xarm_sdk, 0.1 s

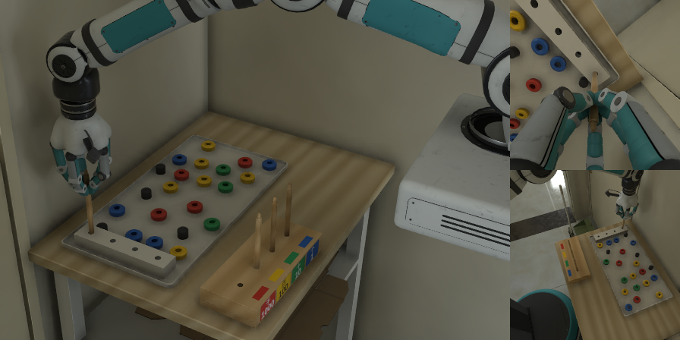R 736 194 136, 0 0 -100, 100 -6 0, 3, tips 0 -10 146, 8 -3 147, 5 7 147, -6 8 146, -10 -3 146. Base. Camera -53 1099 915, 38 -76 -53, -89 -46 3
arm.set_servo_cartesian([735.9, 193.8, 136.1, -179.9, 0.0, 86.7])
arm.set_gripper_position(15)
arm.move_thumb(0.0, -10.3, 145.8)
arm.move_index(8.4, -2.6, 147.2)
arm.move_middle(5.1, 6.7, 147.3)
arm.move_ring(-5.5, 7.7, 146.2)
arm.move_little(-10.4, -2.7, 146.5)
base.move(0.0, 0.0, 0.0)

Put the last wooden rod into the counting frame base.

arm.set_servo_cartesian([729.6, 193.1, 164.9, -179.8, 0.0, 86.7])
arm.set_gripper_position(148)
arm.move_thumb(0.0, 13.5, 128.1)
arm.move_index(-25.6, 8.4, 115.2)
arm.move_middle(-15.7, -22.1, 115.1)
arm.move_ring(14.2, -20.1, 117.6)
arm.move_little(23.7, 7.6, 116.4)
base.move(-0.1, 0.1, 0.0)
